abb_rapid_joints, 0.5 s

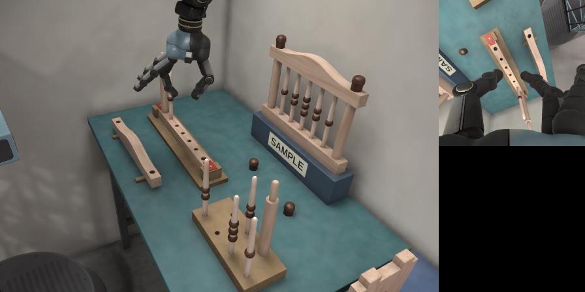R joints 54 29 48 111 -23 56 -139, 612 -147 290, -7 5 -100, -82 57 8, 36, tips 0 -31 176, 30 124 157, 0 29 178, -30 124 157. Torso joints 536. Base. Camera 145 -923 758, 49 64 -59, 81 -59 4
MoveAbsJ [53.9,29.1,48.3,110.9,-23.2,55.6,-139.2], vmax, fine, tool0;
g_MoveTo 36.1;
Set_thumb [0.0,-30.7,175.6];
Set_index [30.3,124.5,156.9];
Set_middle [0.0,28.6,178.0];
Set_ring [-30.3,124.5,156.8];
Set_torso [536.0];
Set_base [0.0,0.0,0.0];

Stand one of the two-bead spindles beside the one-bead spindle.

MoveAbsJ [61.3,28.0,42.4,110.8,-20.6,53.6,-135.1], vmax, fine, tool0;
g_MoveTo 36.4;
Set_thumb [0.0,-30.5,175.6];
Set_index [30.3,124.6,156.8];
Set_middle [0.0,28.8,178.0];
Set_ring [-30.3,124.6,156.7];
